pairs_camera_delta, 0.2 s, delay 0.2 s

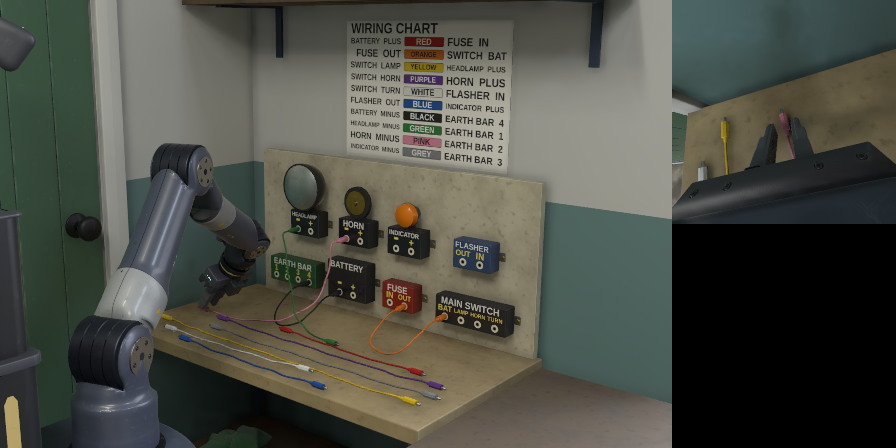R -297 180 2054, -49 66 57, 65 -16 74, 22. Base. Camera 1432, 0 -98 -22

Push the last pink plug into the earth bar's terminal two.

position x=-7 y=+11 z=+9 rotation rx=+0.1 ry=-0.1 rz=-0.1 | base forward=+0 left=+0 turn_left=+0.0
